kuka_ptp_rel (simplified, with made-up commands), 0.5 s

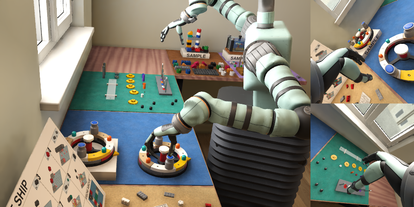R joints 110 66 -75 130 -138 103 -121, 446 -107 1056, 0 0 -100, 100 0 0, 81, tips 13 -10 103, 18 89 104, 3 90 105. L joints -37 63 41 117 90 -64 22, 319 539 872, 0 0 -100, -100 -8 0, 43, tips 12 -11 105, 18 -67 105, 3 -67 105. Torso joints 208. Base. Camera 162 1348 1428, 21 -88 -43, -96 -26 8

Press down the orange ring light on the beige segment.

R: PTP_REL {A1 -0.03, A2 -0.03, A3 -0.02, A4 -0.07, A5 -0.01, A6 -0.03, A7 -0.03}
L: PTP_REL {A1 -4.26, A2 -0.95, A3 7.08, A4 -1.30, A5 7.03, A6 -2.36, A7 -4.90}
L: GRIP(44.6)
L: SET_middle({middle_x 0.1, middle_y -1.1, middle_z -0.1})
